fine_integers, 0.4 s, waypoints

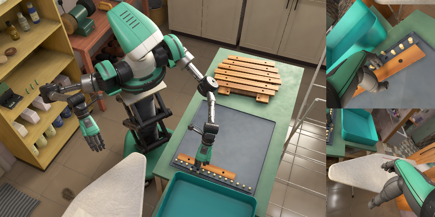R 346 -398 272, 0 0 -100, 100 0 0, 96, tips 15 -12 123, 21 106 124, 4 106 125, -12 107 122, -28 104 102. L 602 31 36, -9 12 -99, -55 82 14, 45, tips 15 -17 125, 24 -77 126, 6 -77 125, -10 -40 66, -21 -39 59. Base. Camera 1226 -470 1449, -57 28 -77, 50 86 -6
34596,-39803,27160,-22209,-22198,12,9600,1503,-1222,12301,2108,10568,12423,401,10633,12531,-1249,10672,12161,-2810,10439,10221,60172,3116,3595,9053,-29511,-2122,4505,1487,-1693,12462,2362,-7704,12556,595,-7693,12543,-980,-4042,6571,-2137,-3877,5949,0,0,0

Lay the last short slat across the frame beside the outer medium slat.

34610,-39802,27145,-22213,-22198,10,9600,1492,-1200,12307,2112,10562,12425,393,10631,12533,-1256,10666,12164,-2816,10434,10224,59440,4240,3195,9052,-29501,-2118,4552,1490,-1664,12458,2360,-7686,12554,692,-7711,12557,-985,-3977,6526,-2114,-3870,5951,-25,37,0
